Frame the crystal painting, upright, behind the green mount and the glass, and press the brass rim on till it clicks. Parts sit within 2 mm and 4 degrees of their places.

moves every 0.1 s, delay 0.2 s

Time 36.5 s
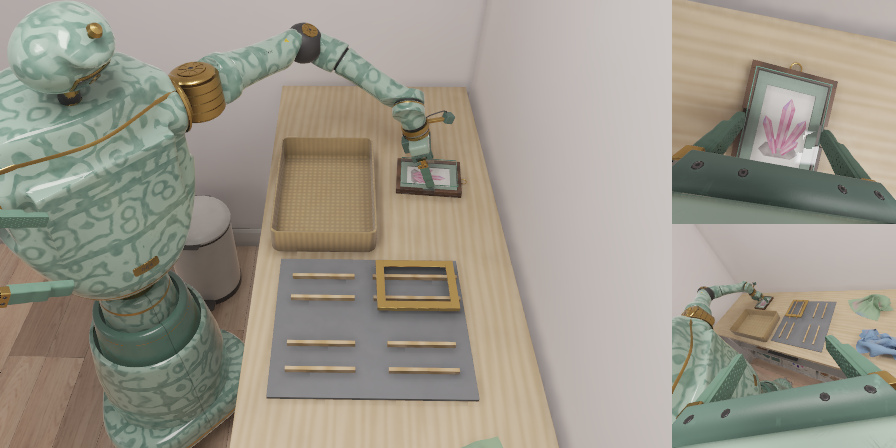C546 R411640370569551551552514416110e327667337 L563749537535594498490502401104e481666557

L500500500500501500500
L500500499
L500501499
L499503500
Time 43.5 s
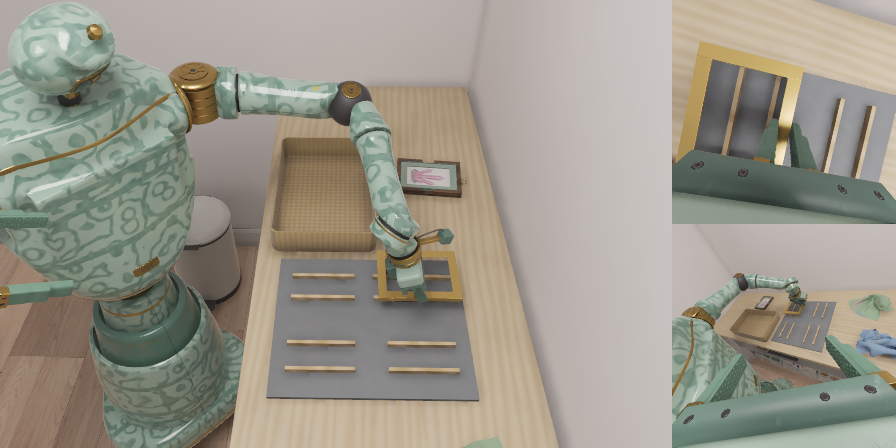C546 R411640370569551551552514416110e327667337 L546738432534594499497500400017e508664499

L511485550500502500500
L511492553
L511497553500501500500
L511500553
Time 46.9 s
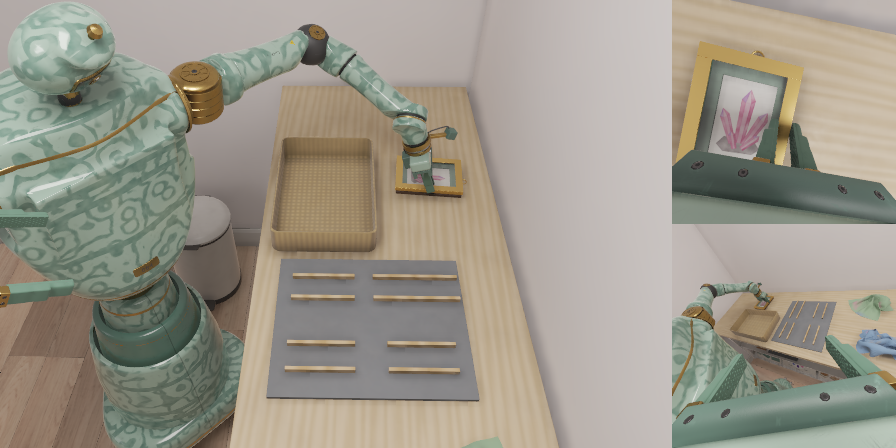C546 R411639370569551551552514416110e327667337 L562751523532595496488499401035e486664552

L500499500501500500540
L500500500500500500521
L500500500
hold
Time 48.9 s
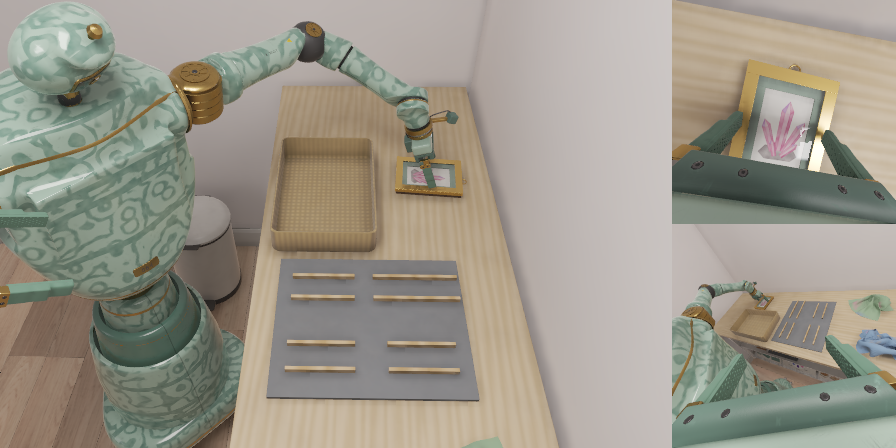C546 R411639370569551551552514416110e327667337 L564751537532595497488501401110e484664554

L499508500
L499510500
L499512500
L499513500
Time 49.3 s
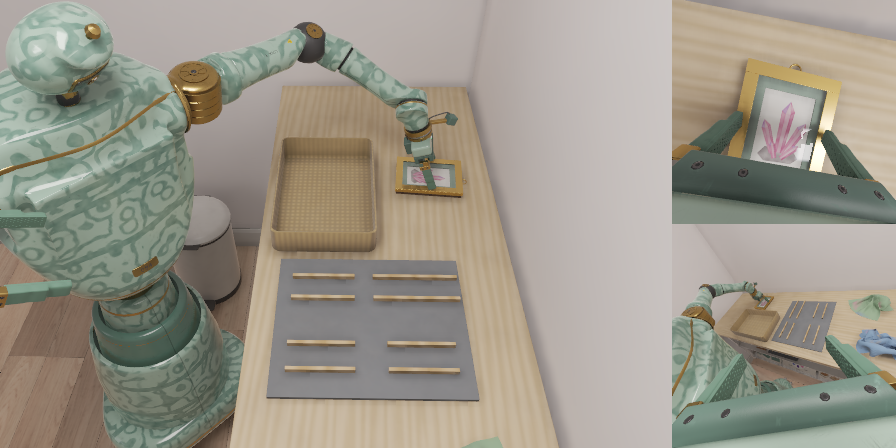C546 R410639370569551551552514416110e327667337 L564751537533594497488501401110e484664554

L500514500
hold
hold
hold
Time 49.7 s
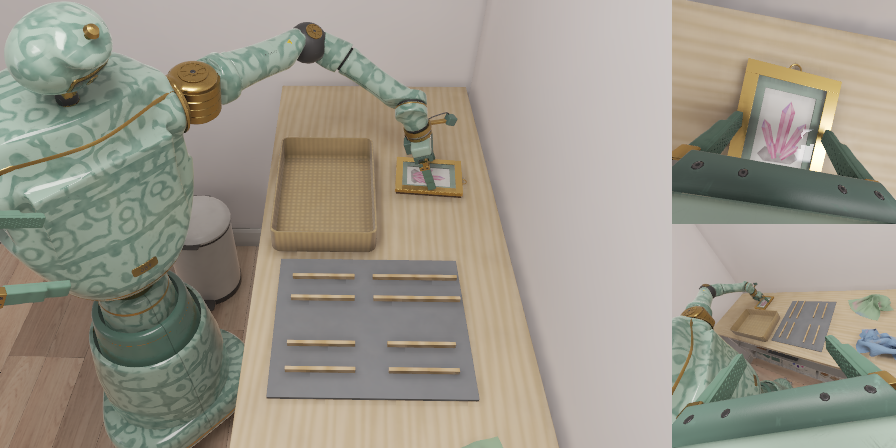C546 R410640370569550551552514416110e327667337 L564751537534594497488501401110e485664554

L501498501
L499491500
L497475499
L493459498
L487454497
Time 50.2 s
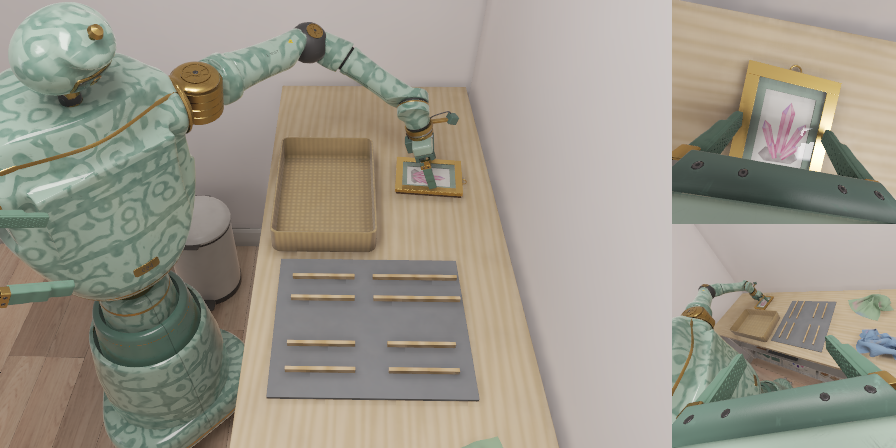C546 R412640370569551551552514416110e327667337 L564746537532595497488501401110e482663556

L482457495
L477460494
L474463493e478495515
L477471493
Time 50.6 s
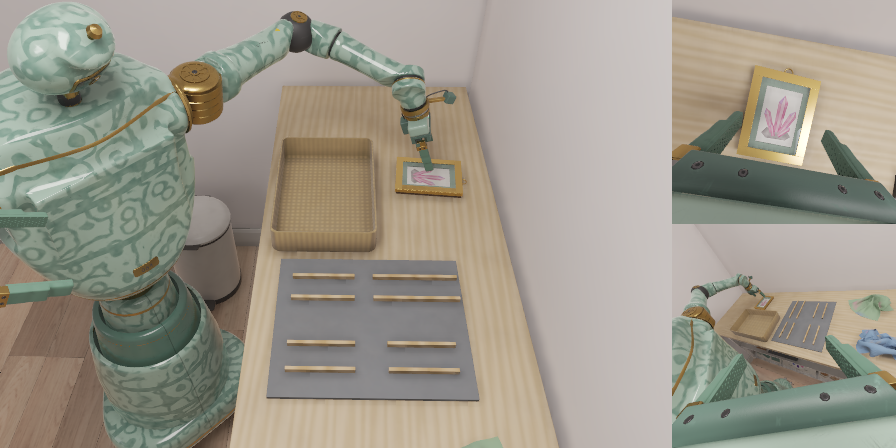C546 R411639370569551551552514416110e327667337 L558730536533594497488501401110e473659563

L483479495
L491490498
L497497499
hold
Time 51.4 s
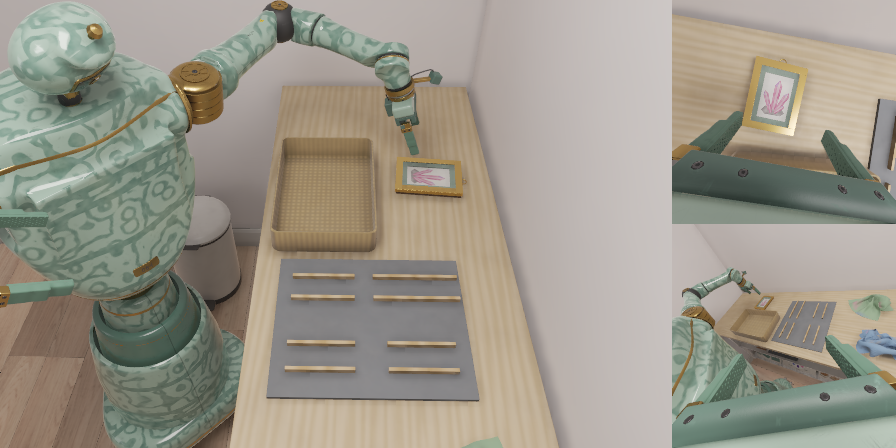C546 R411639370569551551552514416110e327667337 L549718533533594497489501401110e467658567

hold
hold
hold
hold
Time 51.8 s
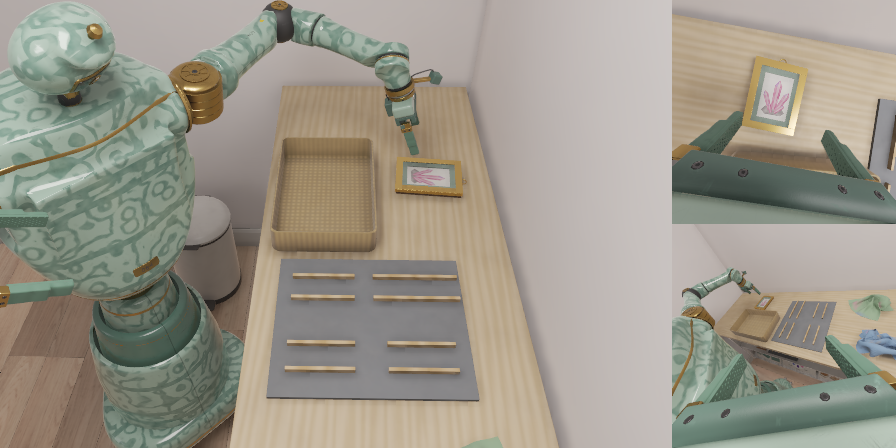C546 R411639370569551551552514416110e327667337 L549718533533594497489501401110e467658567

done
